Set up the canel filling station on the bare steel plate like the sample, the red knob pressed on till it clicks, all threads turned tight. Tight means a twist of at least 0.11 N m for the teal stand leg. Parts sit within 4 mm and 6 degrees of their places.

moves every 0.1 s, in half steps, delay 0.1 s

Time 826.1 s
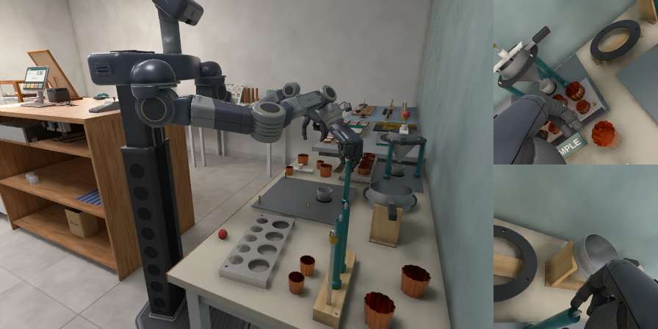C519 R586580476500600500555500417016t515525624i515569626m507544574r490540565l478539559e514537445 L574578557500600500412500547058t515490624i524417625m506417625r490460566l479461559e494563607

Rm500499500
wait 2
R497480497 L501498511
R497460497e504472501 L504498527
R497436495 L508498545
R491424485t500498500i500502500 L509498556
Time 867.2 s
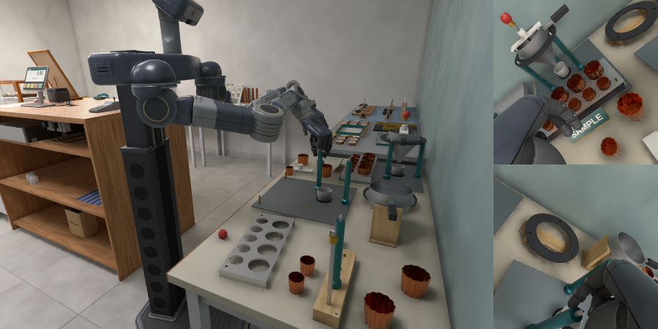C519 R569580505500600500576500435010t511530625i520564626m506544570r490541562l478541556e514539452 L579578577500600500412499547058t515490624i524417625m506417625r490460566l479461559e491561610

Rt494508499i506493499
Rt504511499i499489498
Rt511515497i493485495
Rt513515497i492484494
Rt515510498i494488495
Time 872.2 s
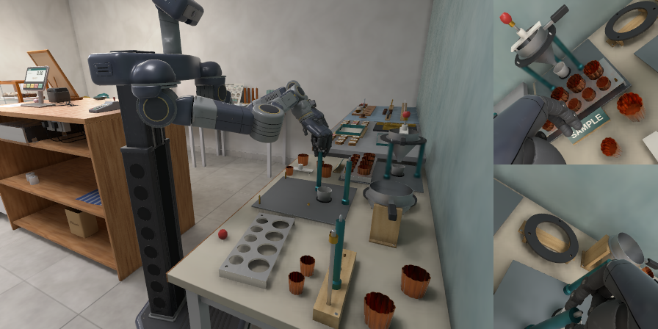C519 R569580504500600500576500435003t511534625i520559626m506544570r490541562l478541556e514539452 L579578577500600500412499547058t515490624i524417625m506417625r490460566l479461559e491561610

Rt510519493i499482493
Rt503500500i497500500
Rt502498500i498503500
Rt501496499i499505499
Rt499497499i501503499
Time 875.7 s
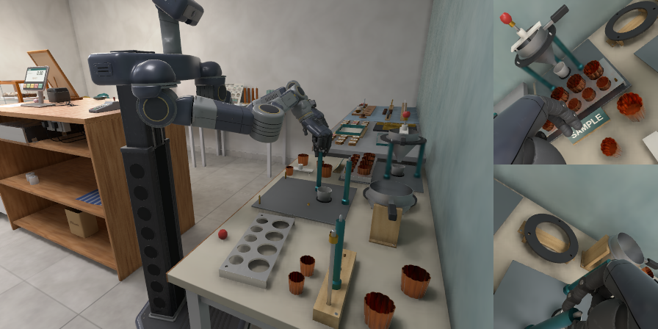C519 R569580504500600500576500435000t507537625i524557626m506544570r490541562l478541556e514539452 L579578577500600500412499547058t515490624i524417625m506417625r490460566l479461559e491561610

Rt513514495i496485494
Rt513516494i496484493
Rt512518493i496483492
hold
Ri498482493
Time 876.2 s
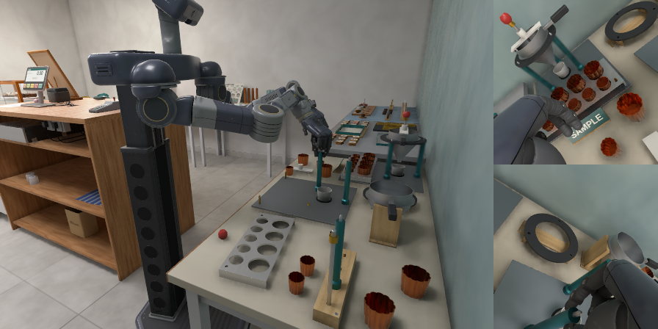C519 R569580504500600500576500435003t512534625i520559626m506544570r490541562l478541556e514539452 L579578577500600500412499547058t515490624i524417625m506417625r490460566l479461559e491561610

Rt504500500i496501500
Rt503497500i497504500
Rt502496499i498505499
Rt499497499i502503499
Rt492499500i507501500
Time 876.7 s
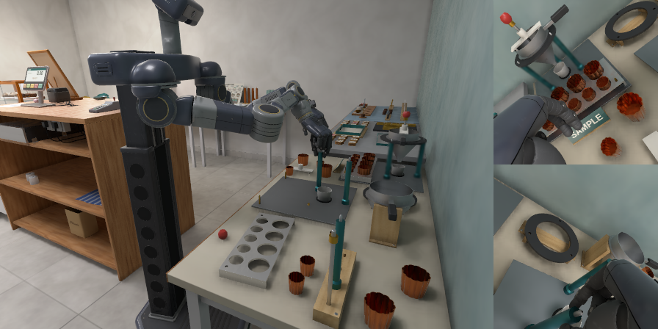C519 R569580505500600500576500435009t516530625i515564625m506544570r490541562l478541556e514539452 L579578577500600500412499547058t515490624i524417625m506417625r490460566l479461559e491561610

Rt488503500i512497500
Rt488507500i512494500
Rt494508500i506492500
Rt504511499i498489498
Rt511515497i492484495
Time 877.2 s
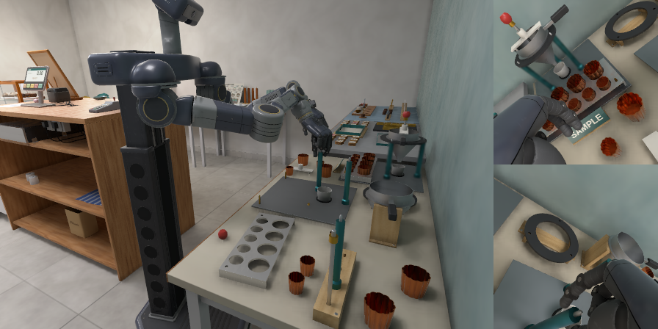C519 R569580504500600500576500435000t503536625i529558626m506544570r490541562l478541556e514539452 L579578577500600500412499547058t515490624i524417625m506417625r490460566l479461559e491561610

Rt513515497i492484494
Rt515510498i494488495
hold
Rt515512496i495487494
hold
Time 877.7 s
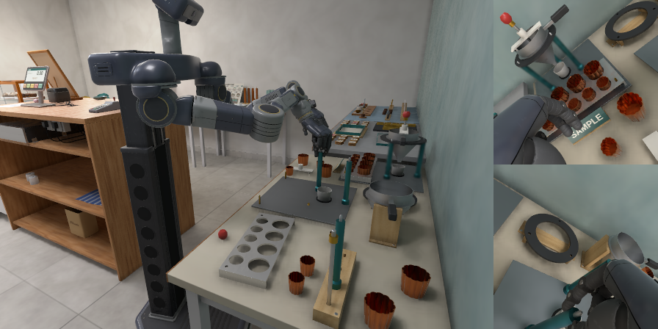C519 R569580504500600500576500435000t507537625i525557626m506544570r490541562l478541556e514539452 L579578577500600500412499547058t515490624i524417625m506417625r490460566l479461559e491561610

Rt513515494i495485493
Rt512516494
Rt511518493i498483493
hold
hold
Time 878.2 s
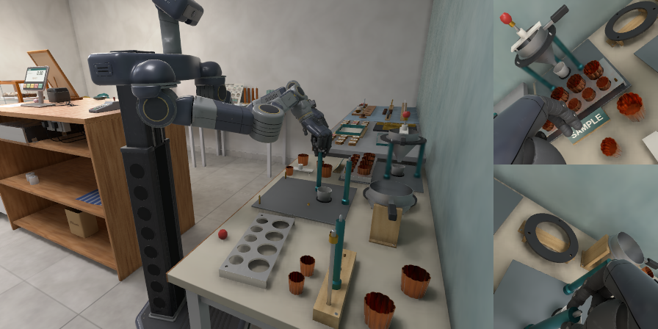C519 R569580504500600500576500435004t516534625i518560626m506544570r490541562l478541556e514539452 L579578577500600500412499547058t515490624i524417625m506417625r490460566l479461559e491561610

Rt500498499i497502500
Rt500496499i497505500
Rt499496500i499505500
Rt495498500i505502500
Rt489502500i510498500
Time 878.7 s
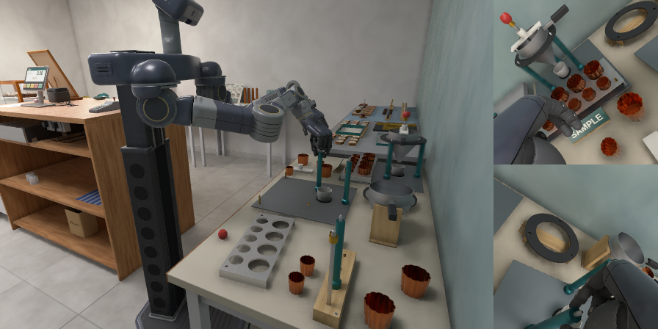C519 R569580504500600500576500435010t516529625i516564626m506544570r490541562l478541556e514539452 L579578577500600500412499547058t515490624i524417625m506417625r490460566l479461559e491561610

Rt487506500i512495500
Rt491507500i508493500
Rt500509499i501491498
Rt509514498i495486496
Rt513516497i492484494
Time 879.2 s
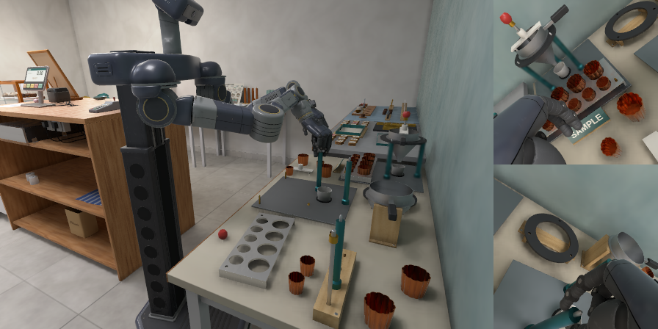C519 R569580504500600500576500435000t504538624i528556625m506544570r490541562l478541556e514539452 L579578577500600500412499547058t515490624i524417625m506417625r490460566l479461559e491561610

Rt515510499i494488496
Rt515510498
Rt515511497i496487495
Rt514513495i495486493
Rt513515495i495485493
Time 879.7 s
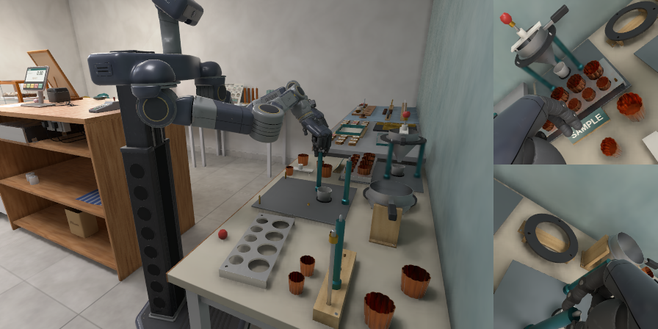C519 R569580504500600500576500435000t508536625i524558626m506544570r490541562l478541556e514539452 L579578577500600500412499547058t515490624i524417625m506417625r490460566l479461559e491561610

Rt513517494i496484493
Rt512518493i497483493
hold
Ri499482493
Rt503499500i497501500
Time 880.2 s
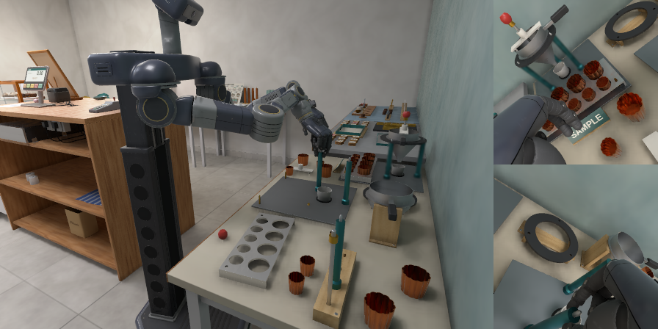C519 R569580504500600500576500435004t514533625i518560626m506544570r490541562l478541556e514539452 L579578577500600500412499547058t515490624i524417625m506417625r490460566l479461559e491561610

Rt502497500i498504500
Rt501496500i499505500
Rt498497499i503503499
Rt491500500i508500500
Rt488504500i512496500
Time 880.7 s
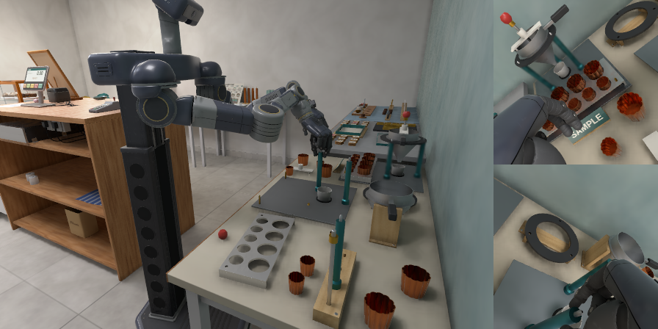C519 R569580505500600500576500435010t514529625i517564625m506544570r490541562l478541556e514539452 L579578577500600500412499547058t515490624i524417625m506417625r490460566l479461559e491561610

Rt489507500i511494500
Rt496509499i504492499
Rt506512498i497489497
Rt512515497i492484495
Rt515510499i493487496
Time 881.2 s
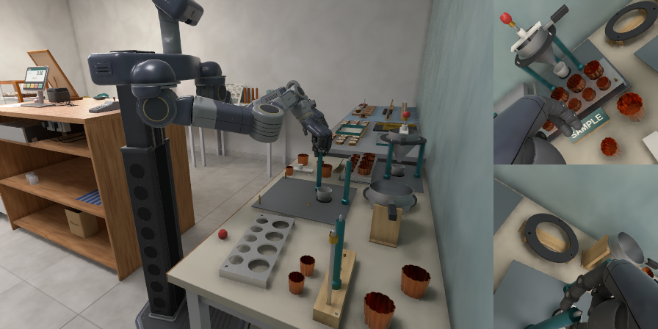C519 R569580504500600500576500435000t505539624i527556625m506544570r490541562l478541556e514539452 L579578577500600500412499547058t515490624i524417625m506417625r490460566l479461559e491561610

hold
Rt514511497i496488495
Rt513513496i496486494
Rt513515494i496485493
Rt512516494i495484493
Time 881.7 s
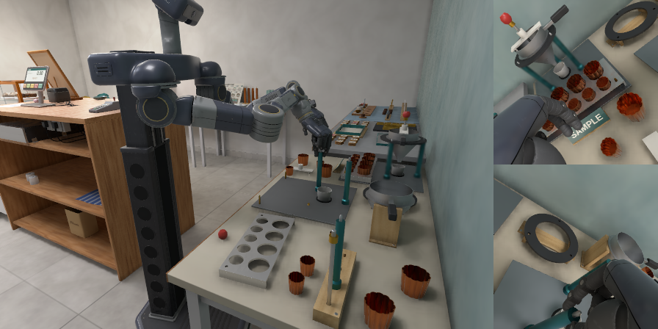C519 R569580504500600500576500435001t509535625i523558626m506544570r490541562l478541556e514539452 L579578577500600500412499547058t515490624i524417625m506417625r490460566l479461559e491561610

Rt512517493
Rt511519493
hold
Rt503500500i498501500
Rt502498500i498503500
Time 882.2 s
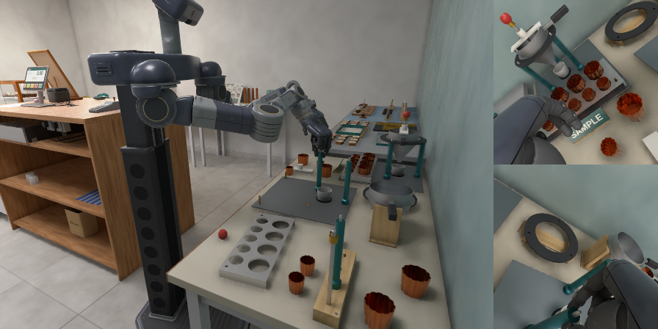C519 R569580504500600500576500435004t515533625i517560626m506544570r490541562l478541556e514539452 L579578577500600500412499547058t515490624i524417625m506417625r490460566l479461559e491561610

Rt502496499i498505499
Rt500497499i501503499
Rt494499500i506501500
Rt489502500i511498500
Rt487506500i512494500
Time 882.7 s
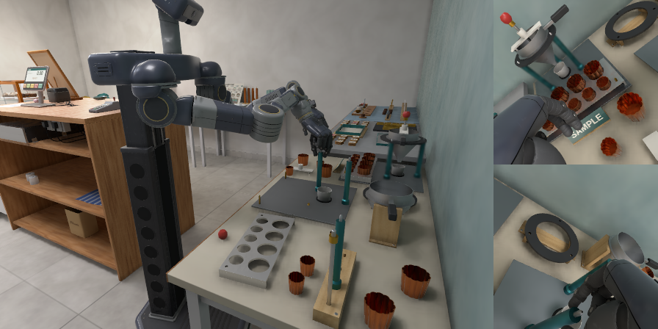C519 R569580504500600500576500435010t512529625i520564626m506544570r490541562l478541556e514539452 L579578577500600500412499547058t515490624i524417625m506417625r490460566l479461559e491561610

Rt492507500i507493500
Rt502510499i500490498
Rt510515498i493486496
Rt513516497i492484494
Rt515510499i494488496
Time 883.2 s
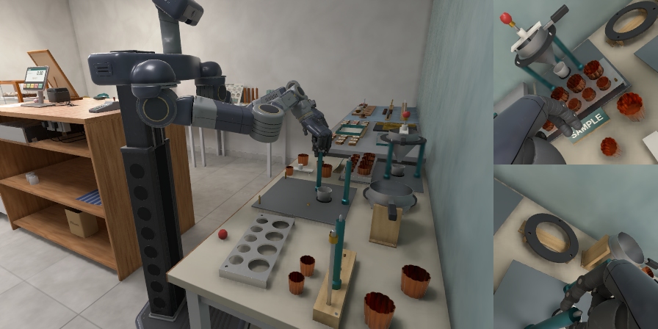C519 R569580504500600500576500435000t505539624i526556625m506544570r490541562l478541556e514539452 L579578577500600500412499547058t515490624i524417625m506417625r490460566l479461559e491561610

Rt515510498
Rt515512496
Ri495485493
Rt512515494
Rt512517493i496484492
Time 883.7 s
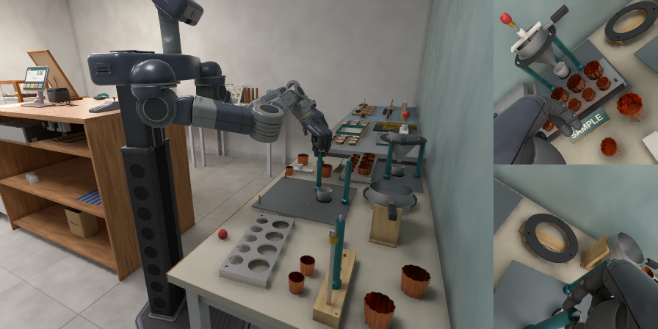C519 R569580504500600500576500435002t510535625i523558626m506544570r490541562l478541556e514539452 L579578577500600500412499547058t515490624i524417625m506417625r490460566l479461559e491561610

Rt511519493i497483493
hold
Rt509520493
Rt502499499i499501500
Rt500496499i499504500
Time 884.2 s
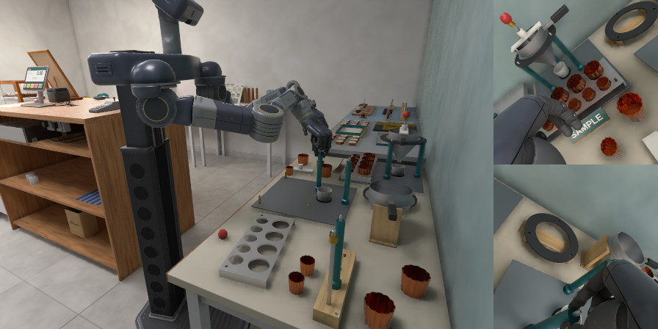C519 R569580504500600500576500435004t516533625i516560626m506544570r490541562l478541556e514539452 L579578577500600500412499547058t515490624i524417625m506417625r490460566l479461559e491561610

Ri500505500
Rt496498500i504503500
Rt490501500i509499500
Rt487505500i512495500
Rt489506500i510494500
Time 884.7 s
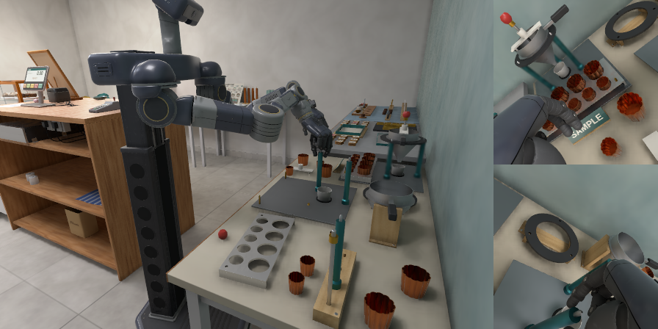C519 R569580504500600500576500435009t509530625i522564626m506544570r490541562l478541556e514539452 L579578577500600500412499547058t515490624i524417625m506417625r490460566l479461559e491561610

Rt498509500i503492499
Rt507513499i495487497
Rt514516497i492483494
Rt515510498i493487495
hold
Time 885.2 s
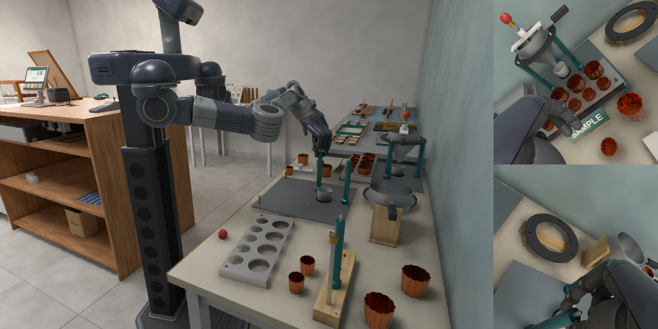C519 R569580504500600500576500435000t505539625i527555626m506544570r490541562l478541556e514539452 L579578577500600500412499547058t515490624i524417625m506417625r490460566l479461559e491561610

Rt515511497
Rt514513496
Rt513515494i496485493
Rt512517494i495484493
Rt512518493
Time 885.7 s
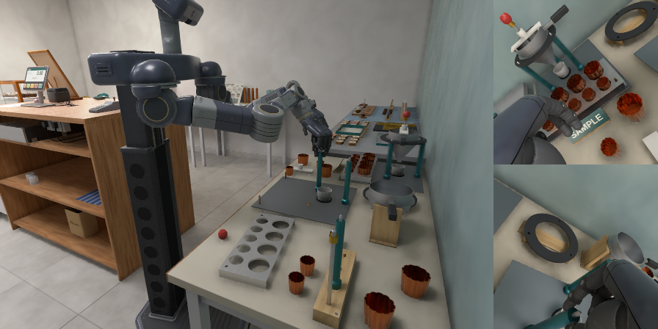C519 R569580504500600500576500435002t510535625i523558626m506544570r490541562l478541556e514539452 L579578577500600500412499547058t515490624i524417625m506417625r490460566l479461559e491561610

hold
hold
Rt502500499i498501499
Rt501497499i498504499
Rt501496499i498505499
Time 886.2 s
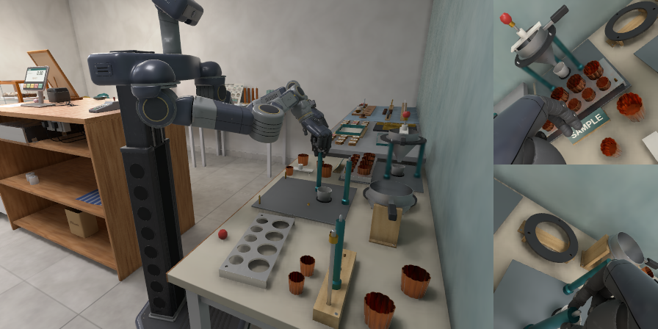C519 R569580504500600500576500435006t515532625i516561626m506544570r490541562l478541556e514539452 L579578577500600500412499547058t515490624i524417625m506417625r490460566l479461559e491561610

Rt499497500i502503500
Rt493500500i508501500
Rt488504500i512497500
Rt487507500i511494500
Rt494508500i505493500
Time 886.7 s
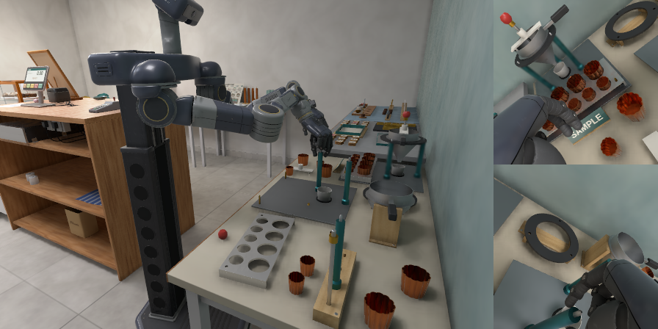C519 R569580504500600500576500435007t507531624i525563625m506544570r490541562l478541556e514539452 L579578577500600500412499547058t515490624i524417625m506417625r490460566l479461559e491561610

Rt504511499i498489498
Rt512515498i493484496
Rt513515496i492483494
Rt515510498i494488495
hold
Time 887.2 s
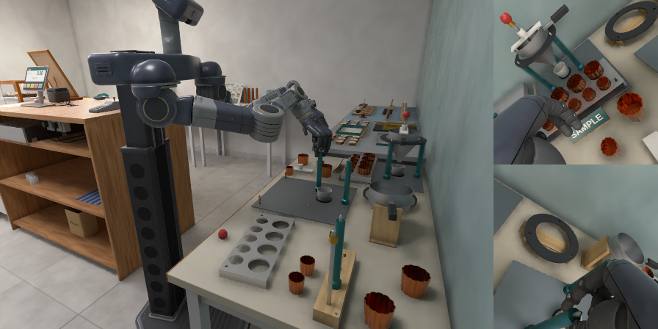C519 R569580504500600500576500435000t505538625i525557626m506544570r490541562l478541556e514539452 L579578577500600500412499547058t515490624i524417625m506417625r490460566l479461559e491561610

Rt515512496
Rt514514495i496486494
Rt512516494i495484493
Rt512517494
Rt511518493
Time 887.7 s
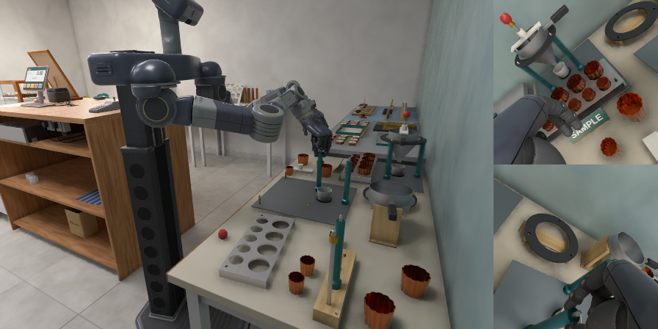C519 R569580504500600500576500435002t510535625i521559626m506544570r490541562l478541556e514539452 L579578577500600500412499547058t515490624i524417625m506417625r490460566l479461559e491561610

hold
Rt511519493i499482493
Rt507513495i498487495
Rt506502498i497498498
Rt506495500i499506500
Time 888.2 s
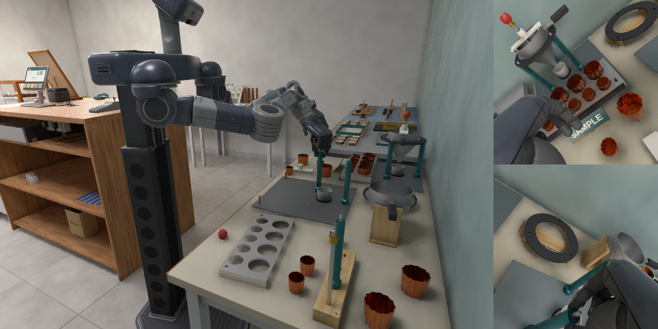C519 R569580504500600500576500435003t511534624i516559626m506544570r490541562l478541556e514539452 L579578577500600500412499547058t515490624i524417625m506417625r490460566l479461559e491561610

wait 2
Rt500498500
Rt499499500i501501500
Rt500501500i500499500
Rt499500500i499500500m500500502r500500501l500500501
Rr500501503l500500502
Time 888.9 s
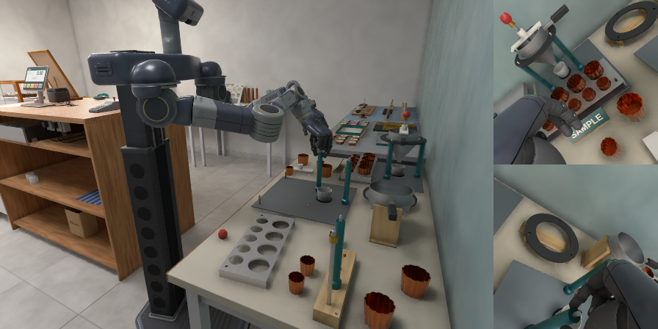C519 R569580504500600500576500435010t516529624i516565626m506544570r490541562l478541556e514539452 L579578577500600500412499547058t515490624i524417625m506417625r490460566l479461559e491561610

Rm500500502r500500502
Rt499504500i500493500m500499503r500499503l501498503
hold
Rt500504500i501493499
Rt500501500
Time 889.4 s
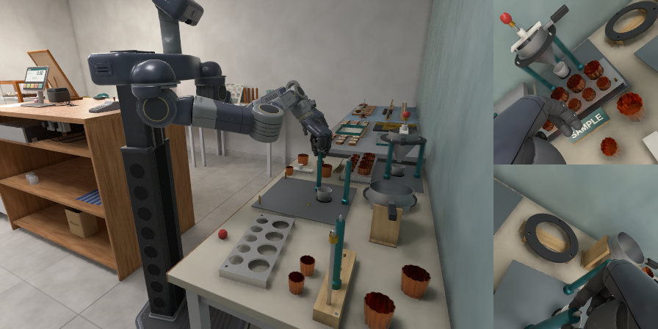C519 R569580504500600500576500435006t515531625i515561626m506543574r490540566l479539560e514539452 L579578577500600500412499547058t515490624i524417625m506417625r490460566l479461559e491561610

Rt501508498i502489497m500500499r500501499l500500499
Rt502515495i503483494m500500497r500500497l501500497
Rt502517494i503481493
Rt501517494i503481493m500500497r500500497l501501497
Rm500500497r500500497l501501497
Rm500500497
Rt502517495m500500497r500500497l500500498
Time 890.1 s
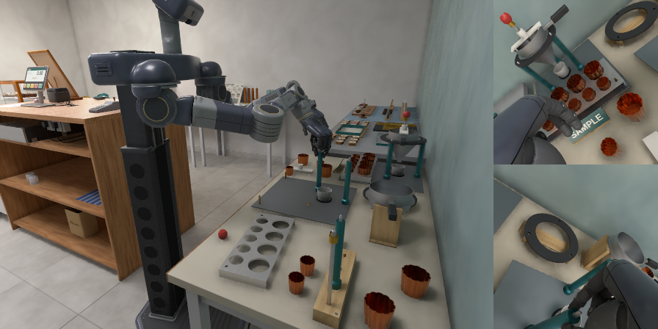C519 R569580504500600500576500435004t515533624i516560626m506544570r490540562l479540556e514539452 L579578577500600500412499547058t515490624i524417625m506417625r490460566l479461559e491561610

hold
Rm500500497r500501497l500500498
hold
Rm500500497r500501498l500501498
hold
hold
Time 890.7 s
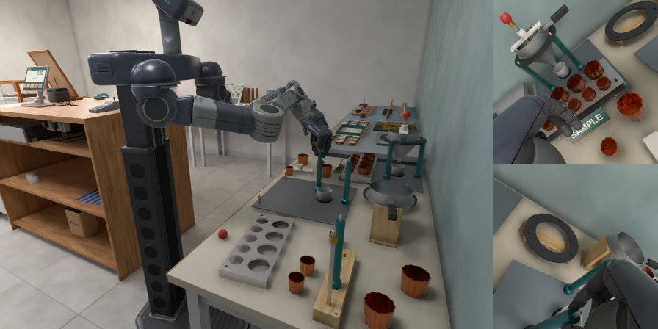C519 R569580504500600500576500435004t515533624i515560626m507544565r490541557l478540552e514539452 L579578577500600500412499547058t515490624i524417625m506417625r490460566l479461559e491561610

Rm500501498r500501499l500501499
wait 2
Rt501511497i502489497m500499502r500499501l500499501
Rt500497500i500503500m500499503r500499502l500499502
Rt499495500i501504500m500499503r500499503
Rt495497500i505503500m500500503r500500503l501500502
Rt490501500i509499500l501500502
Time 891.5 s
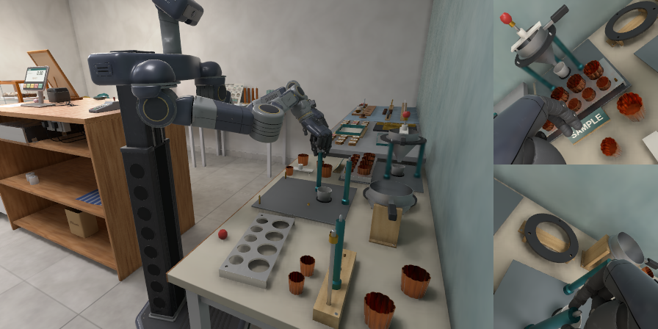C519 R569580504500600500576500435009t514530624i516563626m507544566r490541559l478540553e514539452 L579578577500600500412499547058t515490624i524417625m506417625r490460566l479461559e491561610

Rt488505500i511495500m500500502r500500502
Rt492507500i508494500m500500502l500500501
Rt500509499i501491498l500500501
Rt509513498i495486496r500500501
Rt513516497i492483494m500500501
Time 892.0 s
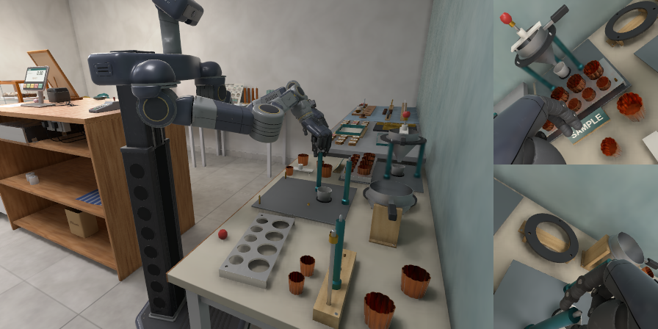C519 R569580504500600500576500435000t504537624i528556626m507544569r490541561l478540555e514539452 L579578577500600500412499547058t515490624i524417625m506417625r490460566l479461559e491561610

Rt514510499i494487496r500500501l500499501
Rt514510498i495487495
Rt515511497
Rt514512496i495486494
Rt515513495i495485493m500500501r500500501
Rt515514495
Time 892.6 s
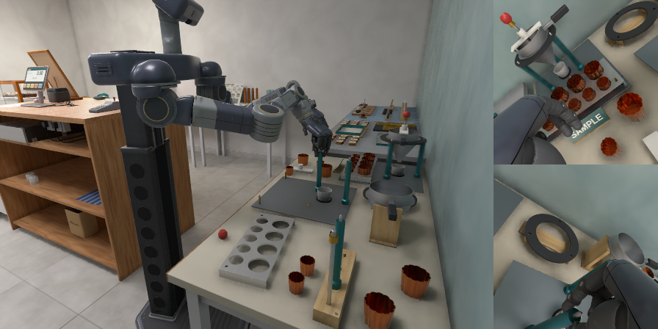C519 R569580504500600500576500435000t505537624i524557626m507544570r490541562l478539556e514539452 L579578577500600500412499547058t515490624i524417625m506417625r490460566l479461559e491561610

Rt516515494i497484493
Rt515516494i497483493
Rt515517494
Rt509497501i497502500
Rt507494501i499505500
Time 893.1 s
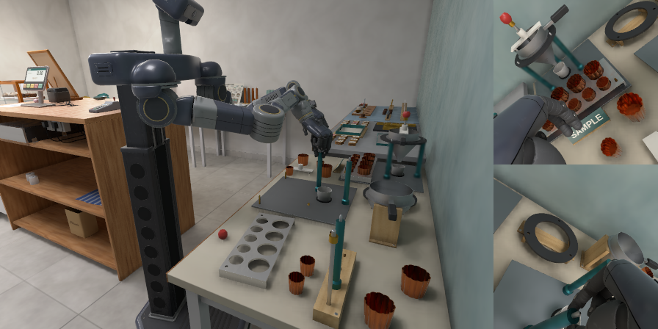C519 R569580504500600500576500435000t509535624i516558626m507544571r490541563l478539556e514539451 L579578577500600500412499547058t515490624i524417625m506417625r490460566l479461559e491561610

Rt505493500i499506500
Rt499496500i502504500
Rt492500500i508500500
Rt488504500i512496500
Rt489506500i511494500
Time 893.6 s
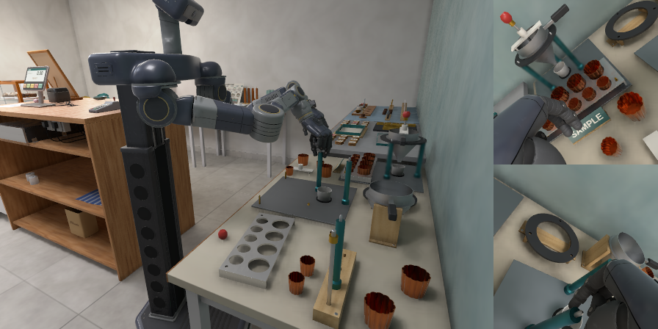C519 R569580505500600500576500435010t512529624i518564626m507544571r490541563l478539556e514539452 L579578578500600500412499547058t515490624i524417625m506417625r490460566l479461559e491561610

Rt495508500i504493499
Rt505512499i497488497
Rt512516497i493484495
Rt515510498
Ri494487495
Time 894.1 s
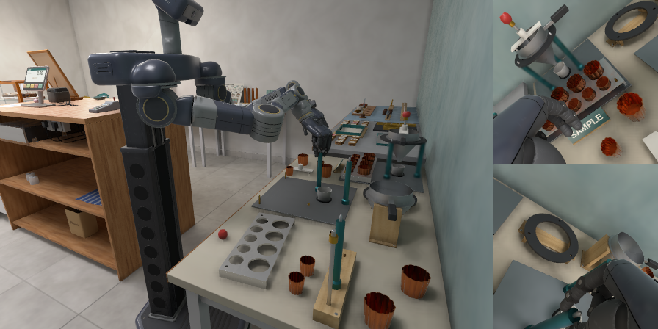C519 R569580504500600500576500434000t505539624i527555626m507544571r490541563l478539556e514539452 L579578577500600500412499547058t515490624i524417625m506417625r490460566l479461559e491561610

Rt514510497
Rt514511497i494486494
Rt514513495i495485493
Rt515514495
Rt515515494i497484493
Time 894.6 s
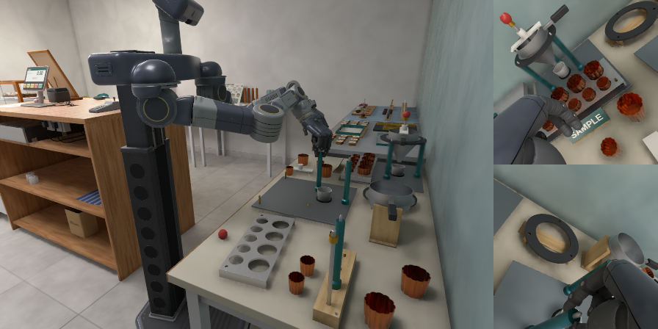C519 R569580504500600500576500435000t505537624i522557626m507544571r490541563l478539556e514539452 L579578577500600500412499547058t515490624i524417625m506417625r490460566l479461559e491561610

Ri498483493
hold
Rt508514495
Rt507507498i502490497
Rt506496500i500502499
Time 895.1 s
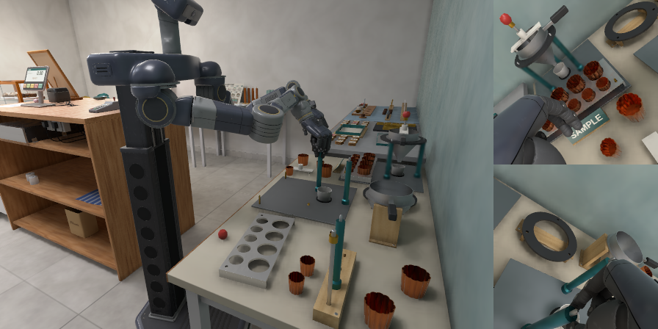C519 R568580503500600500575500434000t510538623i516557626m507544571r490541563l478539556e514539451 L579578577500600501412499547058t515490624i524417625m506417625r490460566l479461559e491561610

Rt506491501i499507500
hold
hold
Rt500498500
hold
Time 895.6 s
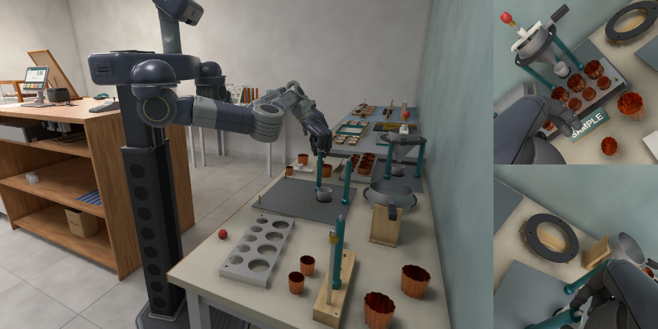C519 R569580505500600500576500435010t516529624i515564626m507544571r490541563l478539556e514539452 L579578578500600500412499547058t515490624i524417625m506417625r490460566l479461559e491561610

Rt500501500
Rt500500501i500501500m500500502r500500502l500500501
Rl500500502
Rm499500502
Rt500495500i500505500m499500502r500500502l501500502
